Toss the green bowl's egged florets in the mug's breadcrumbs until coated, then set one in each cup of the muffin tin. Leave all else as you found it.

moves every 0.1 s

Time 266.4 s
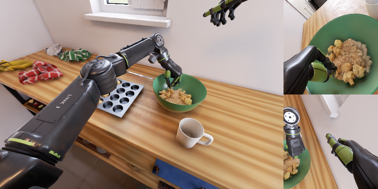C542 R573525366500600500475500597000t564596580i523581605m505584611r487578605l468569591e592513278 L540590370500600500406500534000t514459624i523452625m507448625r490459561l479460555e470548325 E515542

hold
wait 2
Lt500495499
hold
Li500498500
Lt501496498r500500501
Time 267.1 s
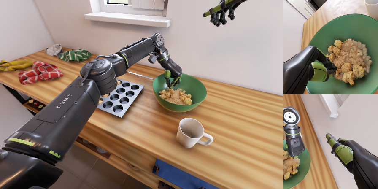C542 R573525366500600500475500597000t564596580i523581605m505584611r487578605l468569591e592513278 L540590370500600500406500534000t514459625i524452625m507448625r490459561l479460555e470548325 E515542

Lm499500500l500500501
Lt501495498
Lm500501500
Lr500500499l500500499
hold
hold
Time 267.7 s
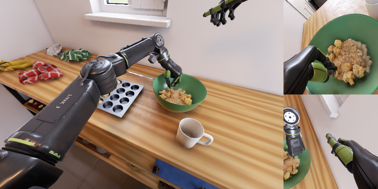C542 R573525366500600500475500597000t564596580i523581605m505584611r487578605l468569591e592513278 L540590370500600500406500534000t514459624i523452625m507448625r490459561l478460555e470548325 E515542

hold
hold
hold
hold
hold
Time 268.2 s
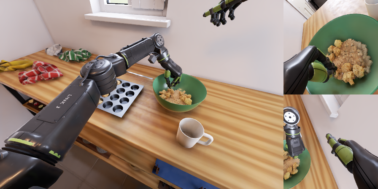C542 R573525366500600500475500597000t564596580i523581605m505584611r487578605l468569591e592513278 L540590370500600500406500534000t514459624i523452625m507448625r490459561l478460555e470548325 E515542

hold
hold
hold
hold
L499499498501499500500t501496499i501497501m500499500
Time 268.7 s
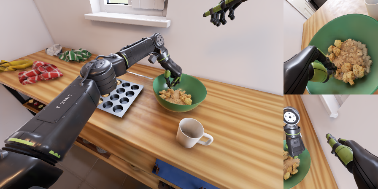C542 R573525366500600500475500597000t564596580i523581605m505584611r487578605l468569591e592513278 L540590370500600501406500534000t514459624i523452625m507448625r490459561l478460555e470548325 E515542

L499499498502499500500t500506500i502490502m500491500r500500502l501500501
L499499499504500501500t500519501i503478502m500485501l501500503
L500499499506500502500t501522500i502474500m500482500l501501504
L501499498507500502500t501520500i500480499m500482500r500500502
L501499498507499501500i498487498r500500502l500500502
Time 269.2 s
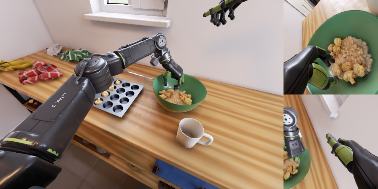C542 R573525366500600500475500597000t564596580i523581605m505584611r487578605l468569591e592513278 L541590371497599510406494533039t515481624i525426626m507427625r490459564l479461559e466547326 E515542

L500499498507499501500i498495499m500494500r500500502
L500499498507500502500t500501500r500500502
L501499498507500502500
L501499498507500501500
L500499498505499500500
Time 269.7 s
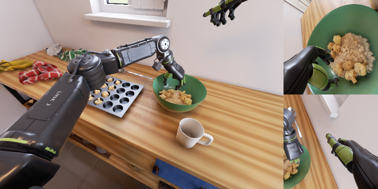C542 R573525366500600500475500597000t564596580i523581605m505584611r487578605l468569591e592513278 L541590371494597523406487531045t515483624i524423625m507423625r490459566l479461560e461545327 E515542

L499499499503499500500
hold
L500499499
hold
hold
